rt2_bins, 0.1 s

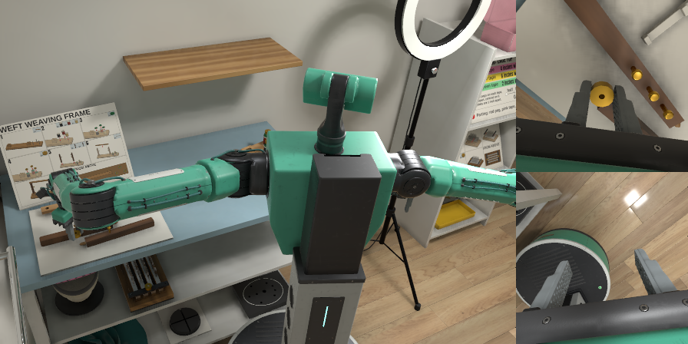R 336 -372 7, 0 0 -100, -16 -99 0, 76. L 157 755 56, 0 1 -100, 88 -47 0, 26. Base. Camera -1032 308 1151, 81 -9 -58, -7 -100 5

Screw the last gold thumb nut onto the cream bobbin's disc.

0 128 128 128 128 128 128 79 139 111 132 128 128 129 253 128 128 128
